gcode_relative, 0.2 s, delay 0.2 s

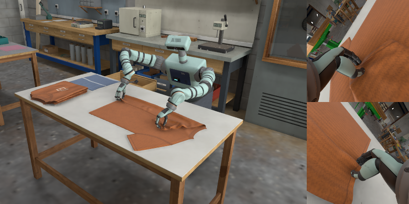R 673 -182 815, 0 0 -100, 100 -1 0, 20, tips 13 26 103, 18 56 104, 3 60 104. L 805 278 816, 0 0 -100, -94 35 0, 18, tips 13 -27 102, 17 -55 104, 3 -59 104. Base. Camera 1951 1064 1575, -73 -55 -40, -61 79 3

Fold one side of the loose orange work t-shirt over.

T1 G91 G1 X-2.7 Y-0.2 Z0.0 A0.0 B0.0 C0.0 S0.0
T1 M100 (thumb) -0.8 -3.3 4.5
T1 M100 (index) 0.2 0.8 1.4
T1 M100 (middle) 0.0 -1.1 0.0
T2 G91 G1 X-1.8 Y1.2 Z0.1 A0.0 B0.0 C0.0 S0.0
T2 M100 (thumb) -1.2 5.2 4.5
T2 M100 (index) 0.0 -1.7 1.9
